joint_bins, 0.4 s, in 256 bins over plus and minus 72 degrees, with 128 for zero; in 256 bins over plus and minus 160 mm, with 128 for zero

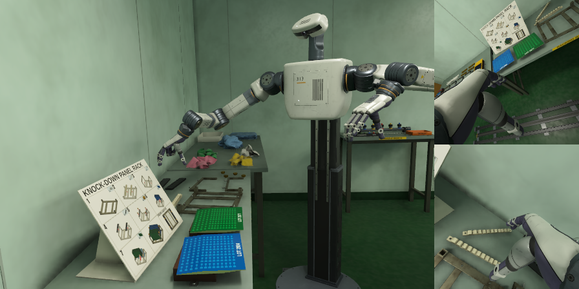R joints 21 55 -20 96 22 -88 76, 533 -513 1025, 0 0 -100, 48 -88 0, 96, tips 15 -12 123, 23 106 124, 6 106 125, -10 40 66, -21 39 60. L joints 54 77 -50 116 95 -61 -17, 477 294 1174, 0 0 -100, -64 77 0, 96, tips 15 12 123, 21 -106 124, 4 -106 125, -13 -107 122, -28 -104 102. Torso joints 871. Base. Camera 1575 488 1336, -80 -57 -16, -57 82 -5

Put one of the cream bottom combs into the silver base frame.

126 125 127 124 125 133 129 222 128 136 129 128 117 129 128 120 128 128 128 128 128 128 128 128 128 128 128 128 128 128 255 128 128 128 128 128 128 128 128 128 128 128 128 128 128 128 128 128 128 128
